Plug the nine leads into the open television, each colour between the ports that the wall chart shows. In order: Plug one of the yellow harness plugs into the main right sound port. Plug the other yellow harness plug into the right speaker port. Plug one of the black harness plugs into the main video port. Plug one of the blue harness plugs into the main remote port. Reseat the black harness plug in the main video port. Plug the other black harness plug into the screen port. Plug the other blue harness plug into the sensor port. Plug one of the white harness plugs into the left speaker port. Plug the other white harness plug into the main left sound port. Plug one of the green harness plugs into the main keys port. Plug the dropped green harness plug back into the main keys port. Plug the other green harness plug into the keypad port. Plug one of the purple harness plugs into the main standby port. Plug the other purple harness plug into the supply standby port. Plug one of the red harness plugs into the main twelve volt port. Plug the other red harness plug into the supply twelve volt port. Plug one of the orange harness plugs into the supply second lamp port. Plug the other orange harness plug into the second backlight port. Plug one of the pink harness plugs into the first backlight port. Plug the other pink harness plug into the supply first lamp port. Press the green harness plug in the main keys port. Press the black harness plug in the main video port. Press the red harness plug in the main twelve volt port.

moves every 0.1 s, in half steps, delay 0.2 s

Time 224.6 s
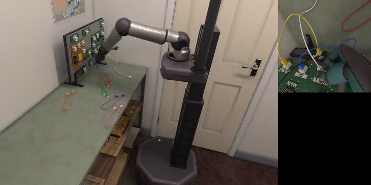C533 R428666649452503588503600499001t520534625i516555626m506545562r490543556l478542550e484581545

hold
hold
R488496502
R492498502
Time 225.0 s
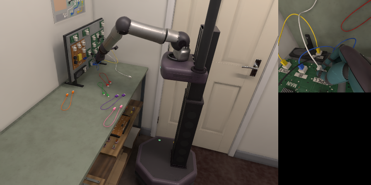C533 R427666649452503588503600498001t521534625i516555626m506545562r490543556l478542550e484581546

R496498501
R501498502
R508498498
R516498497
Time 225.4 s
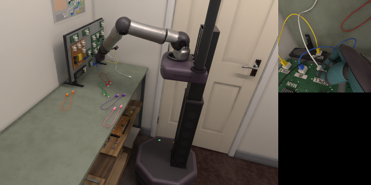C533 R428666649451503587503600498001t520534625i516555626m506545562r490543556l478542550e484581545

hold
Rt499526489i505474488
Rt498518494i503482493
Rt498515495i503485494
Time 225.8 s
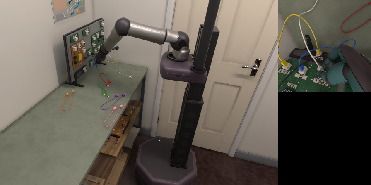C533 R429666649451503587502600498001t519534625i516556626m506545562r490543556l478542550e484582542

hold
hold
Ri502484494
hold
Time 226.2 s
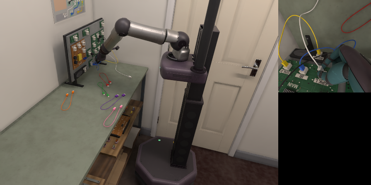C533 R429666649451503587502600498001t517535625i517557626m506545562r490543556l478542550e484582542

R502498499500504500500
R501500498500512500500
R499500496500520500500
R499500496502526499500
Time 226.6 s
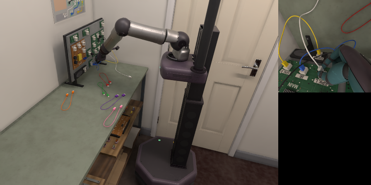C533 R429666649452503588503600498001t517535625i516557626m506545562r490543556l478542550e484581543

R498498499502524499500
R498498499
R498498501
R498498501
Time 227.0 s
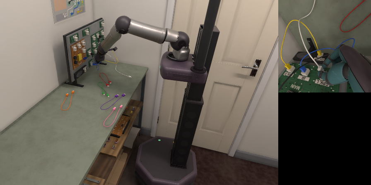C533 R429666648464502593503600499001t517535625i516557626m506545562r490543556l478542550e484579547

R496498501
R494498502
R492498502
R491498505501500498500
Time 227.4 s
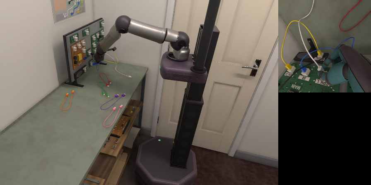C533 R428666649465502594503600499001t517535625i516557626m506545562r490543556l478542550e484579548

R491498505501500496500
R490498503503500495500t499516495i503482494
R489498503503500495500t500519494i504480493
R487498504503500495500t499521493i504477491
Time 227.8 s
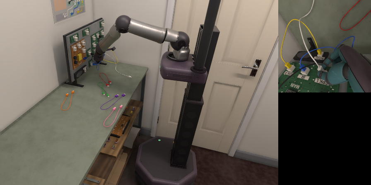C533 R427666649465502594505600499001t518535625i516557626m506545562r490543556l478542550e484579549

R487498504501500496500t499524491i503475489
Rt499527489i500472487
Rt500530487i503470485
R490498503500498500500
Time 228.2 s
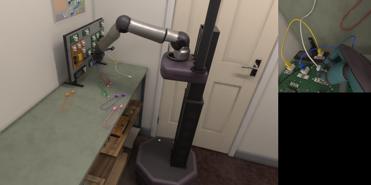C533 R427666649466502594507600501001t519535625i518556627m506545562r490543556l478542550e484579551

hold
hold
hold
R493496504499498496500
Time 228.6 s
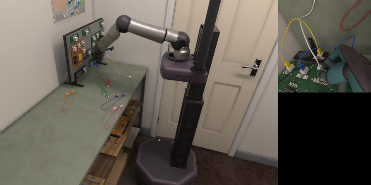C533 R426666649465502594508600500000t521536625i516556626m506545562r490543556l478542550e484580551

R491494505499496490500
hold
R489494505
R487496506499498498500
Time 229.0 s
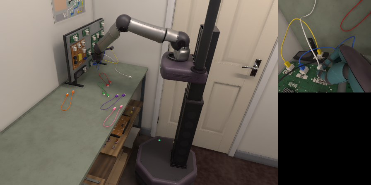C533 R426666649465504594512599500000t521536624i516556626m506545562r490543556l478542550e484578553

hold
R487496506
R487496506
hold
